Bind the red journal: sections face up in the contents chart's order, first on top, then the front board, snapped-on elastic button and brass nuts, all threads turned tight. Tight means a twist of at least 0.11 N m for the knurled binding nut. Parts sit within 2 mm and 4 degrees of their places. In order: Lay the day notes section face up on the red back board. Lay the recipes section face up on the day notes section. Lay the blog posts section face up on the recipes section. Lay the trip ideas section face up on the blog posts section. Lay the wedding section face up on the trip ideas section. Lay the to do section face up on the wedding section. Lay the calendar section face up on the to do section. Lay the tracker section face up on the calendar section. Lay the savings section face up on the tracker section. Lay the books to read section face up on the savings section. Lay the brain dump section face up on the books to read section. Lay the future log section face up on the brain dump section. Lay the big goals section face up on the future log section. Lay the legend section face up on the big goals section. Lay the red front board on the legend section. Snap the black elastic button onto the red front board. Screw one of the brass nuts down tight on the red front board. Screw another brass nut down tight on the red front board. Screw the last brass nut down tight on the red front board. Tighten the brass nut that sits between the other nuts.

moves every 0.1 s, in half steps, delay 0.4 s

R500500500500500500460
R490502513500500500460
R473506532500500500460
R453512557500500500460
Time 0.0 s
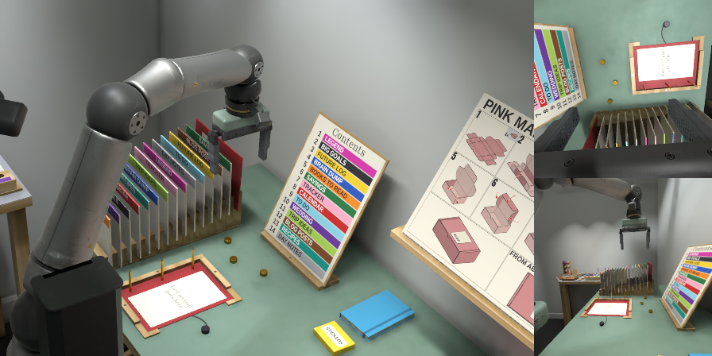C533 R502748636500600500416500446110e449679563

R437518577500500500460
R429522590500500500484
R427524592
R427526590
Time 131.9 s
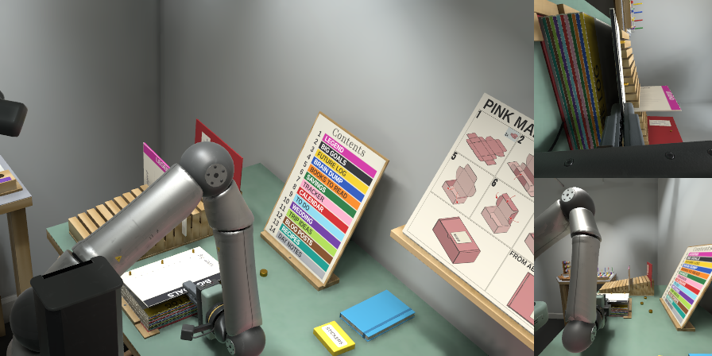C533 R476809608446514583492401512002e486715579

hold
hold
R508496489e509494483
R521492469e521488457
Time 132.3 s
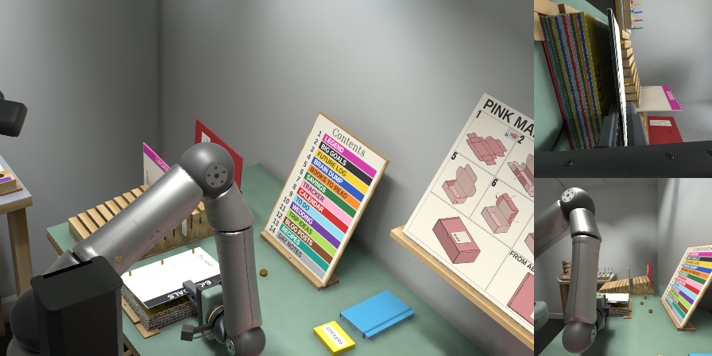C533 R476809608446514583492401512017e486715579

R524470463499496496500e505468456
R516434476498490488500
R504410503495482477500
R494404527493474469500
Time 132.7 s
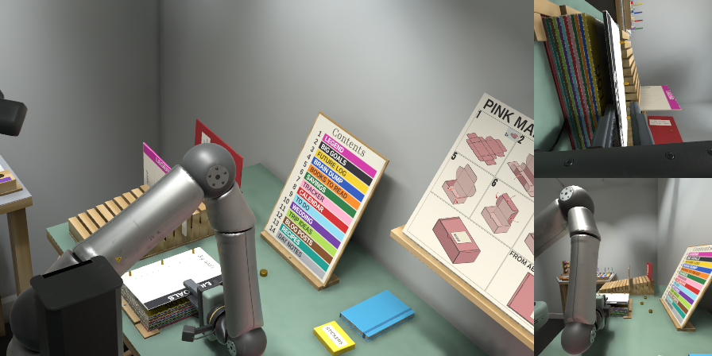C533 R478808606446514583492401512016e487714578

R486408549493468465500
R485416556492466460500
R484426562493464456500
R484434566493462456500
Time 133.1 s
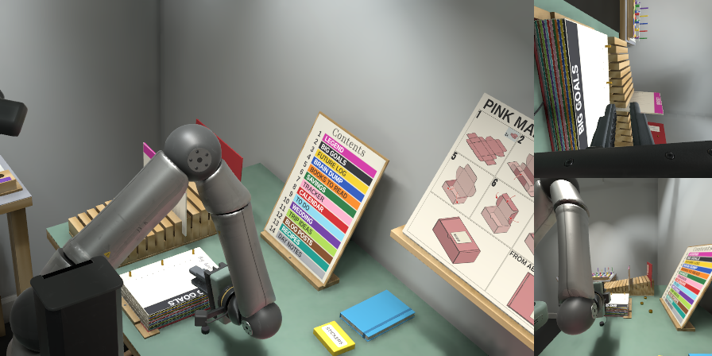C533 R480793604440524576478403513016e480701570

R485442569491462456500
R487448571491462454500
R485454573491462452500
R486462577491462452500
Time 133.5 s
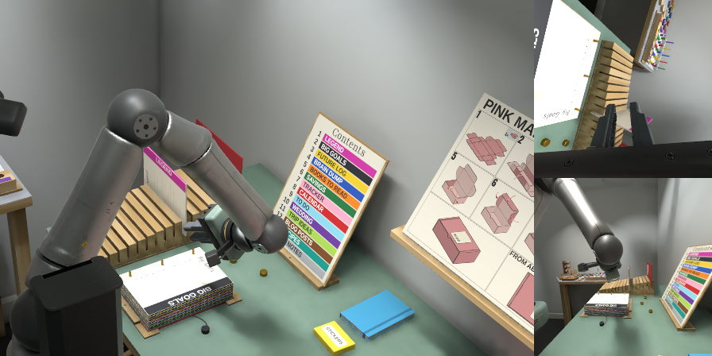C533 R477775617433549556446416508016e457683567

R486468579491462452500
R488474579491460452500
R486480581491460452500
R485486585491462452500
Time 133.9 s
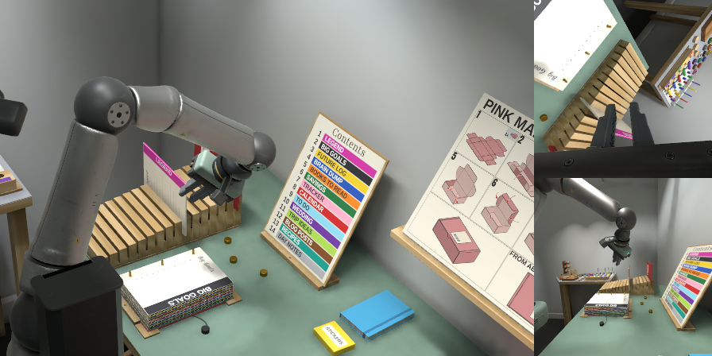C533 R474764633442575532419441493016e444678566

R482492588491462454500
R477500594491462456500
R475508585492470462500
R474514567496480473500
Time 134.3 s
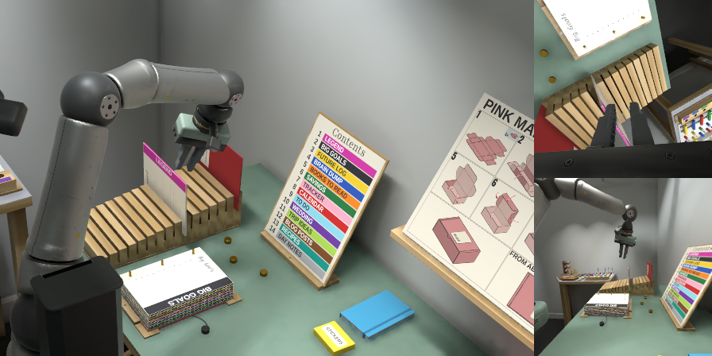C533 R471758651467594512409472469016e437680573

R482514540498488486500
R494508515
hold
hold
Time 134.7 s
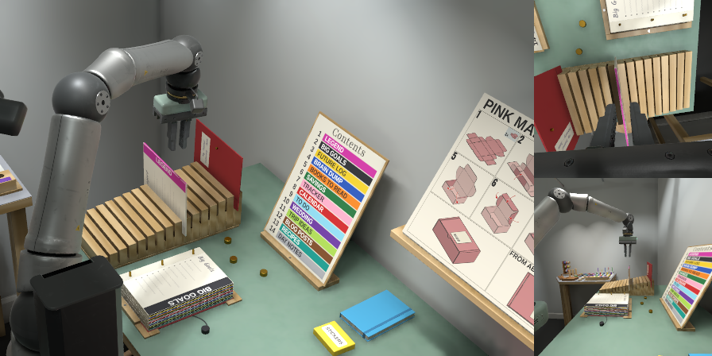C533 R465759671498600500416498446016e429689590

hold
R487510518500500500497
R474526536
R471556544500500500500
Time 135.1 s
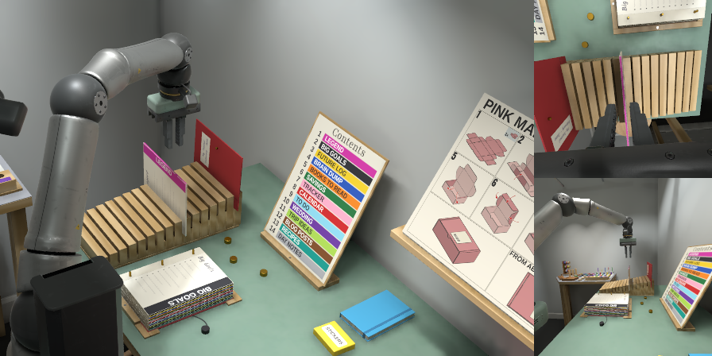C533 R464760673500600500417500445016e428690591

R478576537
R486576522
R493564509
R498550502
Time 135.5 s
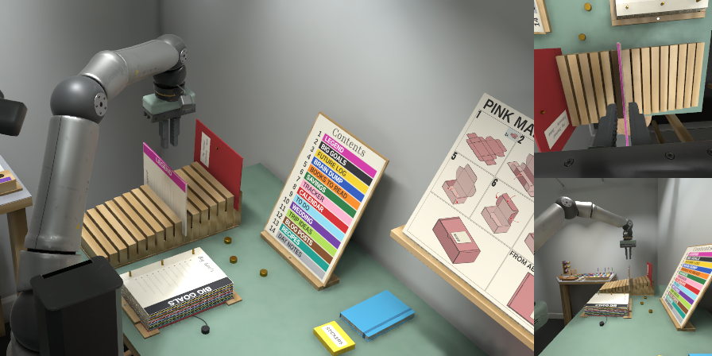C533 R461764679500600500417500445013e428693594

R500538500
R500522498
hold
hold
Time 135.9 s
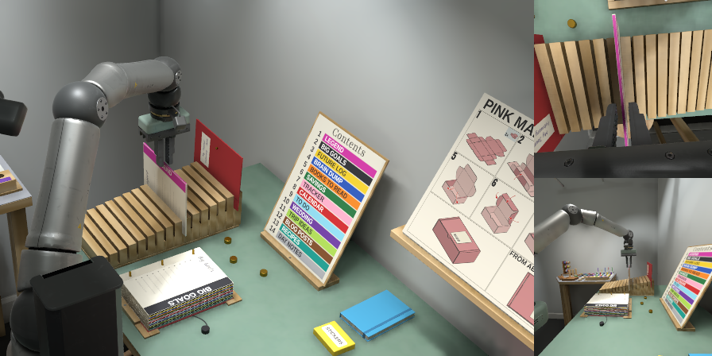C533 R458780683500600500417500445013e427699601

hold
R500500500500500500487
hold
hold
hold
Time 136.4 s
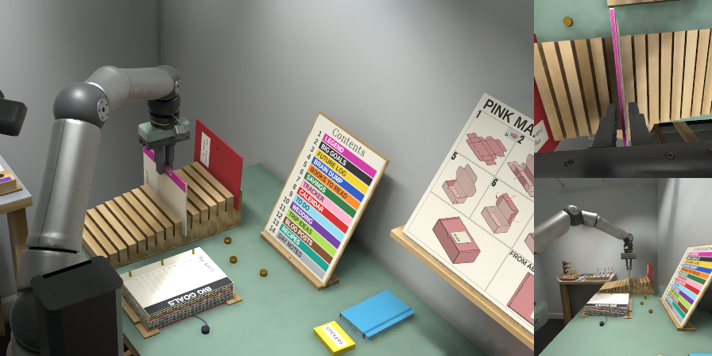C533 R458784683500600500417500445013e427700602

R502484500
R502454498
R505420491
R511394481e498472471
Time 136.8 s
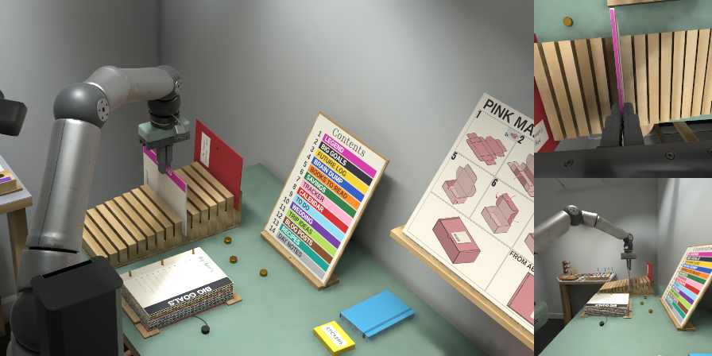C533 R458784683500600500417500445002e427700602

R521382471e501468466
R527382458
R538396439501504504500
R544414422501508508500
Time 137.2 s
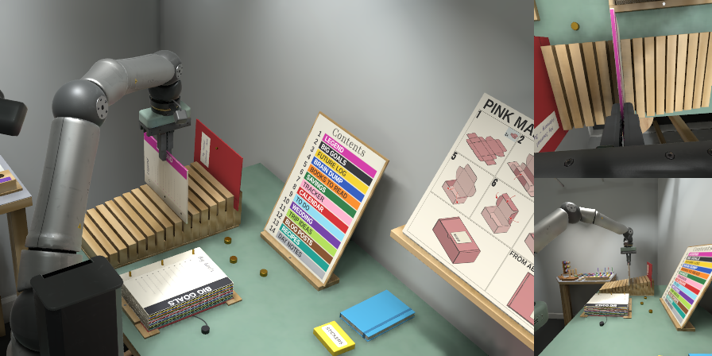C533 R459771681500600500417500445002e427697599

R540440409503516521500
R529470405507528533500
R520494408507536544500
R511508417509540550500
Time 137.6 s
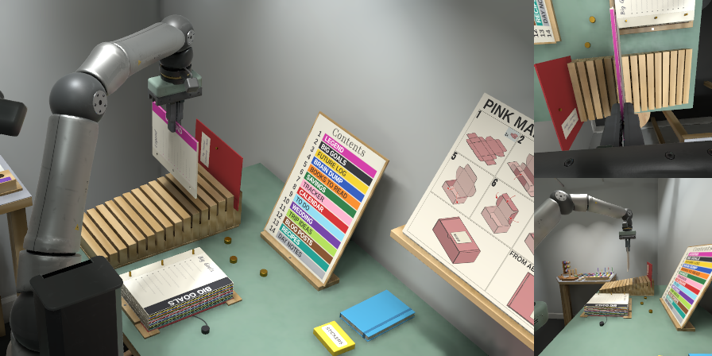C533 R466747670498600501416499446002e429688589

R505518426510542550500
R503524428510542550500
R504530432509540550500
R506534436508540552500
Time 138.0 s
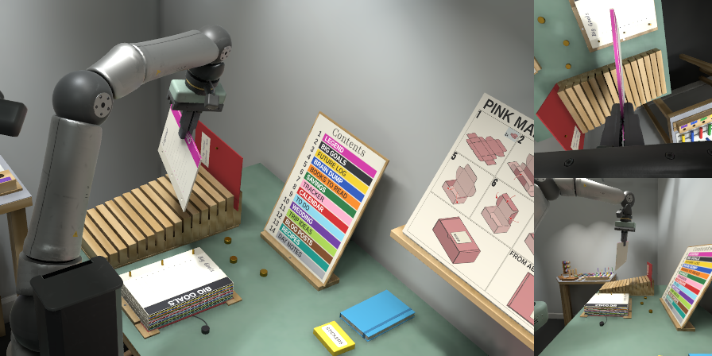C533 R472741649472596510409477466002e434679573

R504540438510542550500
R505546438510542550500
R507554440509540548500
R509566445509538548500
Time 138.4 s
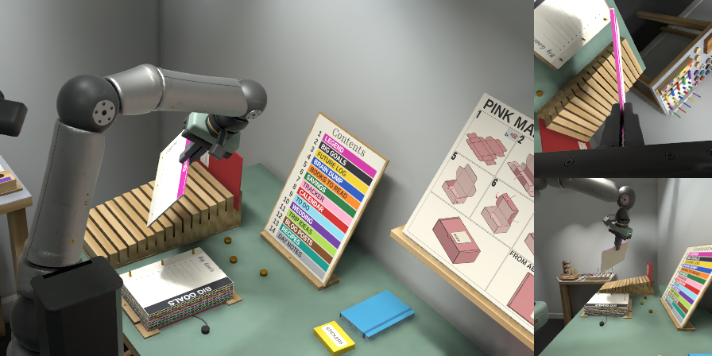C533 R473747634444577531418444491002e438675562

R508576447509536546500
R510586451507534544500
R508596459506532539500
R507608471507528533500
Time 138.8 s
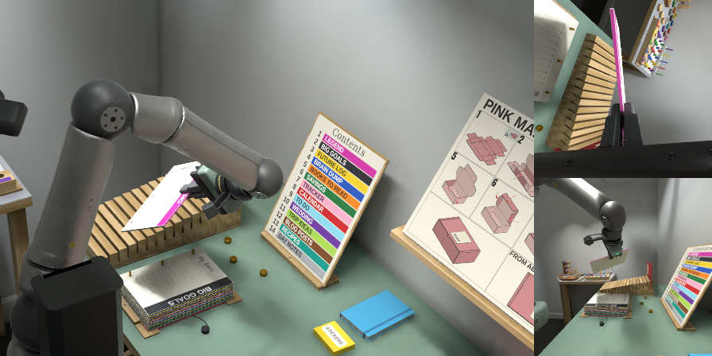C533 R474758620434549556445417508002e444676559

R505614481506522527500
R502612488503516521500e590602548
R501594494500510512500
R500564500
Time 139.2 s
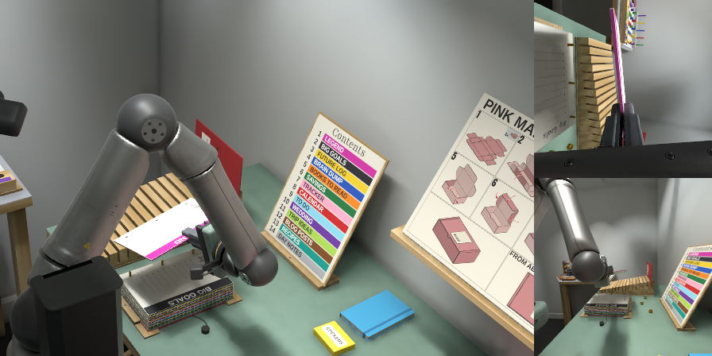C533 R476779610439524576478403513002e461685567

R500534500500500500500
R498514500
hold
hold
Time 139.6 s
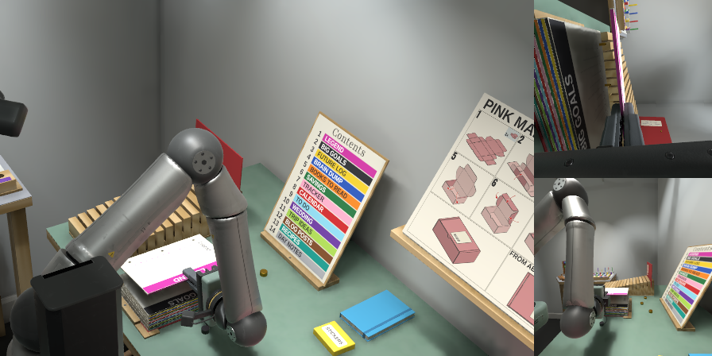C533 R476801608445514583493401512002e481706576

hold
hold
hold
hold
R502500500
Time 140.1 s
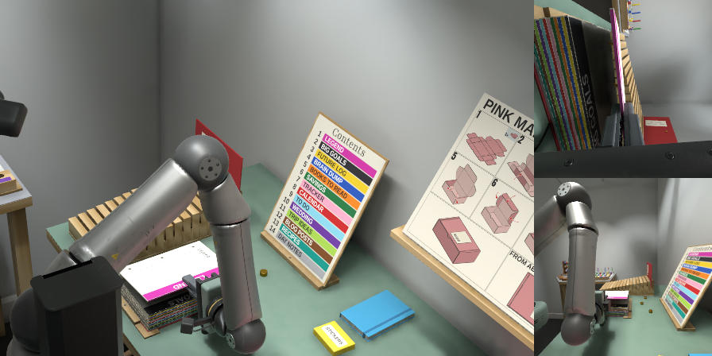C533 R476804608445514583492401512002e484710578

R502504500
R500508500
R500508502
R500508500
R500508500
R500508500
R500508500
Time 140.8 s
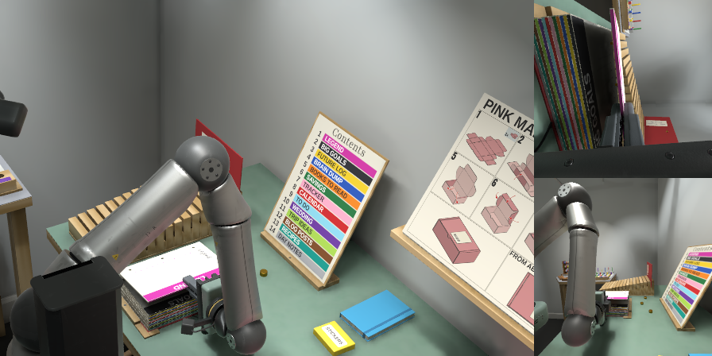C533 R476805608445514583492401512002e484711578

R500508500
hold
R500500500
hold
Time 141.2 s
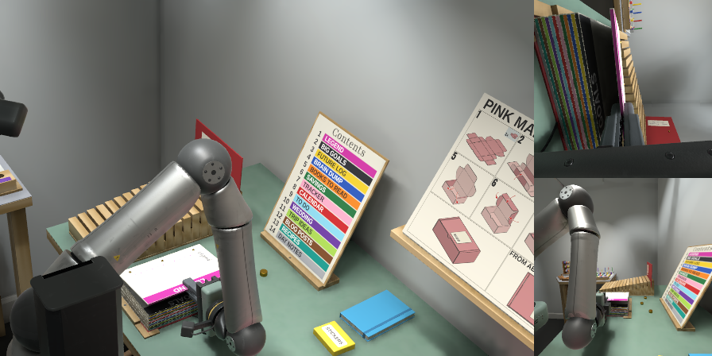C533 R476807608445514583492401512002e485713578

hold
R500500500500500500513
hold
hold
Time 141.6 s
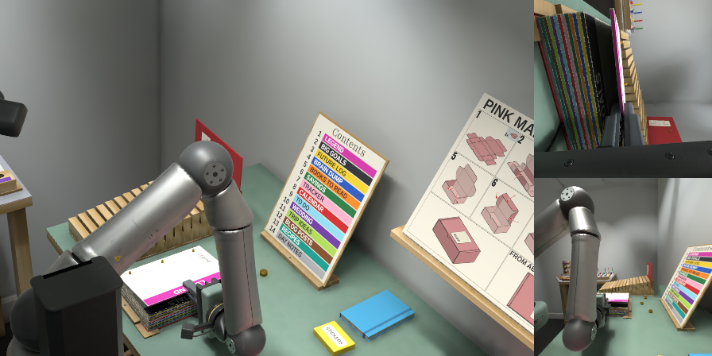C533 R476808608445514583492401512002e486714579

hold
R508498489e511498483
R521492469e523492457
R528468464501498496500e505470454
R522432477500492488500
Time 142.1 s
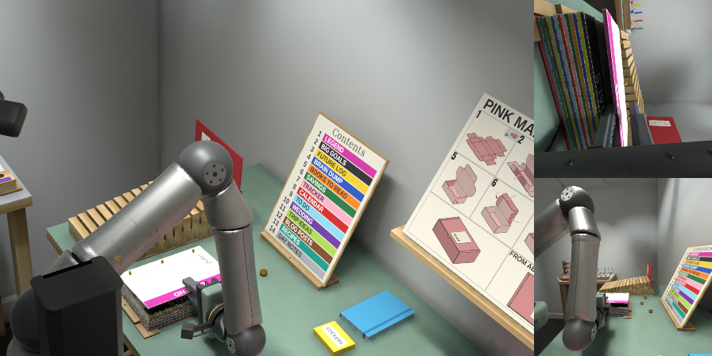C533 R476808608445514583492401512015e486714579

R515408506501486478500
R515402535501480470500
R516404555499476465500
R518410566502474462500
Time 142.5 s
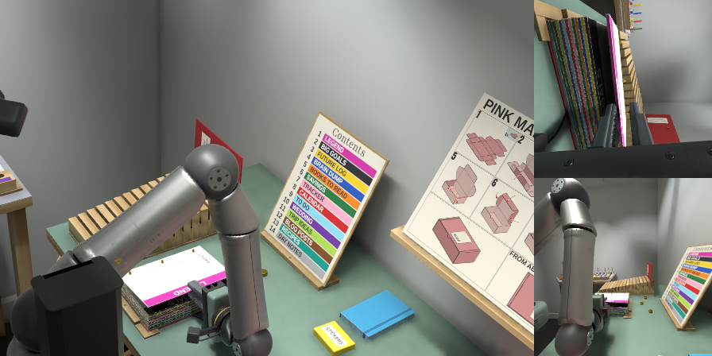C533 R480805603445515582491401512015e488711572

R523418572502472458500
R525426577500472458500
R524434581500472458500
R525438585503470456500
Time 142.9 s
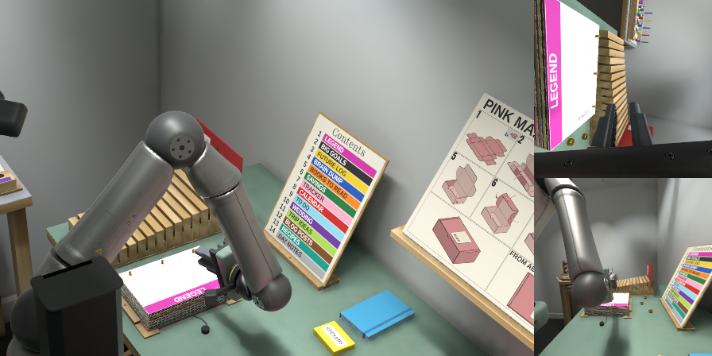C533 R484784609438528574468406509015e470692568

R527446587503470454500
R527452589503470454500
R526460591501470452500
R526466593501470452500
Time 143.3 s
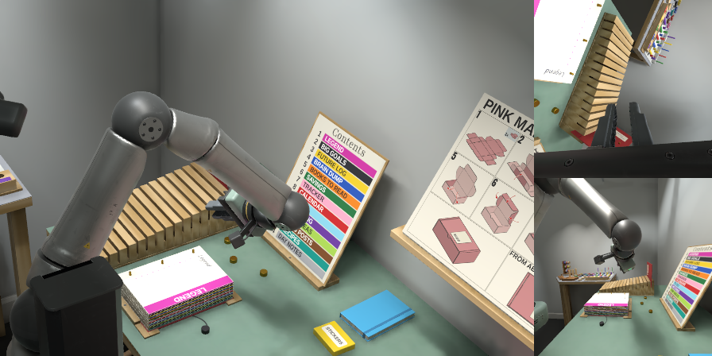C533 R489767626436548560439421498015e458684568

R526472597501468452500
R525478601501468452500
R520486604503470452500
R514494607503470454500
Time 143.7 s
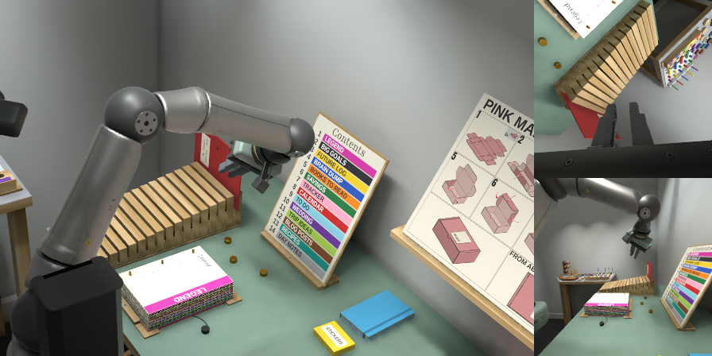C533 R495756646445570545417448479015e455686574

R503504598502476462500
R492514576502484474500
R491514545502492486500
R495508519501498494500
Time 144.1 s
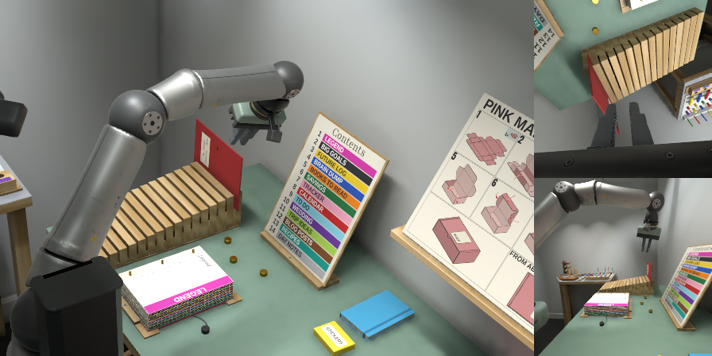C533 R500750668464587535412480457015e455695587

R499504504500500498500
hold
hold
hold
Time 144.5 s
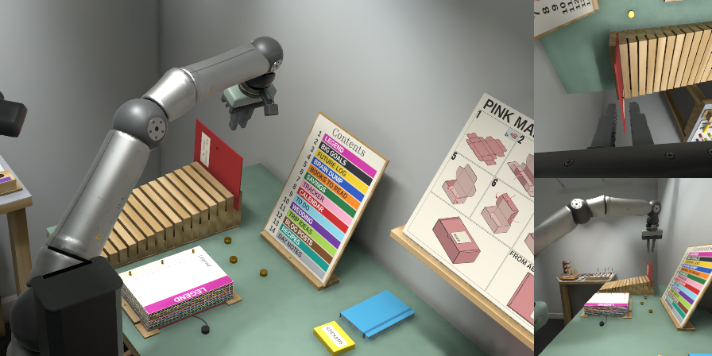C533 R500752685479593531416499445015e455704597

R482506526500500500507
R463518553
R453542572
R452560574
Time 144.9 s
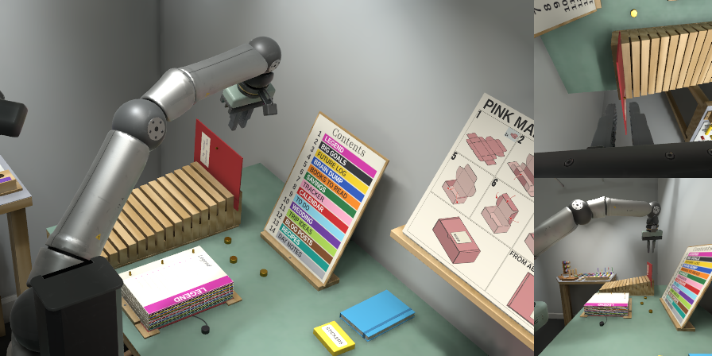C533 R500752685480593531416500445015e454704597

R466574551
R484578524
R497564506e486506510
R500548502
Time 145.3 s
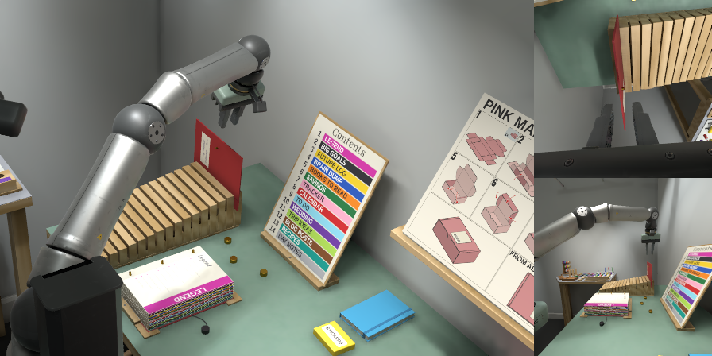C533 R493757695480593531416500445022e454711603

R500524500
hold
R500500500
hold
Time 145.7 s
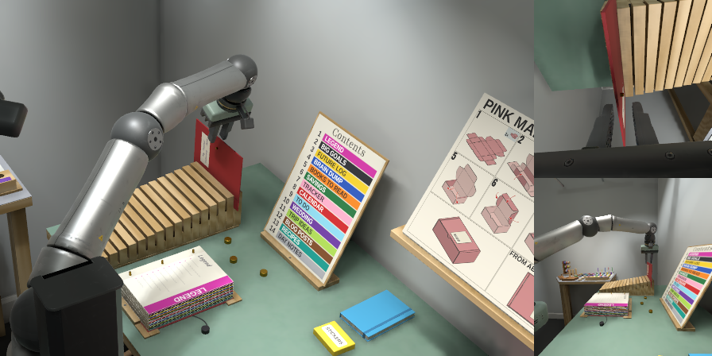C533 R488773703479593531416500445022e451717608

R500500500500500500478
hold
hold
hold
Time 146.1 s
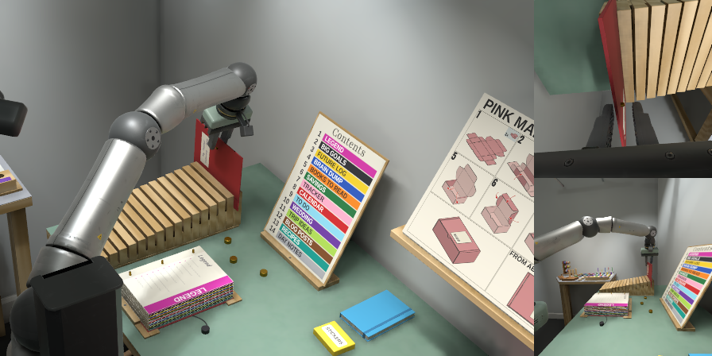C533 R488776703479593531416500445022e451717609

R500494498
R502470498
R505440497
R508408487
R514386478
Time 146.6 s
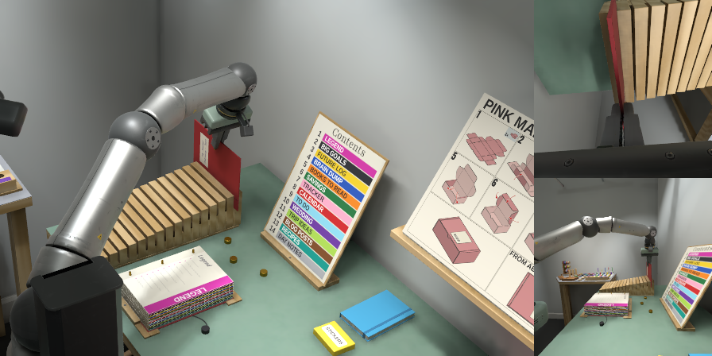C533 R488776703479593531416500445002e451717609

R524382463
R532390450500500502500
R537404431501504506500
R535424414502510512500
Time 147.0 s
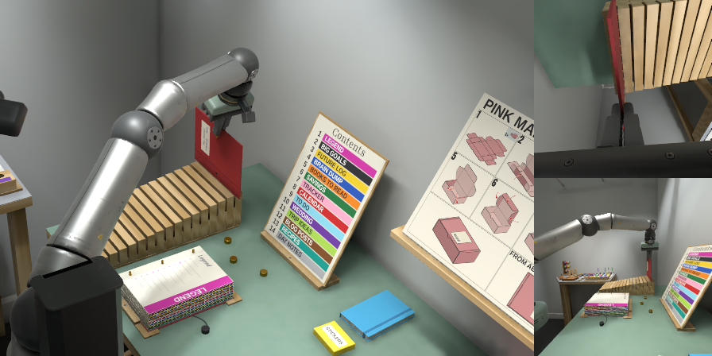C533 R489764701480593531416500445002e452716607

R518452410505516521500
R502478411506522527500e465408424
R489494411505528533500
R480504406506534539500
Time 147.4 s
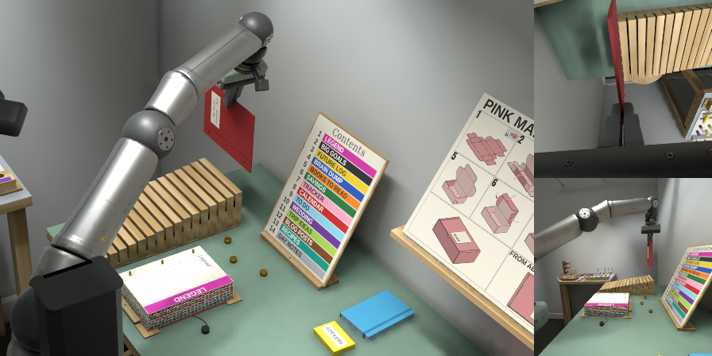C533 R496739690478592532416499446002e458711601

R474514405507538546500
R470522408509538548500
R471530413509536548500
R470534417507536548500
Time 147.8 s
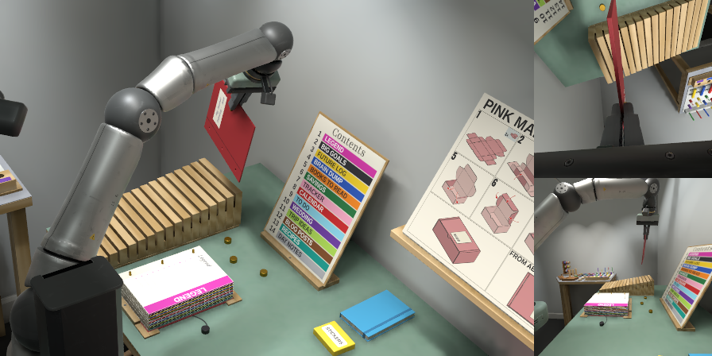C533 R497732670466585541410483461002e452691584

R470540418507538546500
R472546419507538546500
R474554419507536546500
R475562423507534544500
